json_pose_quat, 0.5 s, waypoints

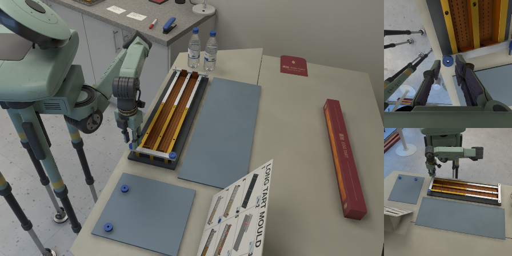R 429 -118 92, 0 0 -100, 87 -50 0, 33. Base. Camera 598 -910 933, 5 72 -69, 100 -1 5
{"arm": {"position": [0.429, -0.118, 0.092], "rotation": [0.001, -0.865, -0.502, -0.002], "gripper": 0.033}, "base": [0.000, 0.000, 0.000]}

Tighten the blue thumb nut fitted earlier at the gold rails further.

{"arm": {"position": [0.429, -0.118, 0.073], "rotation": [0.002, -0.866, -0.501, -0.001]}, "base": [0.000, 0.001, 0.000]}
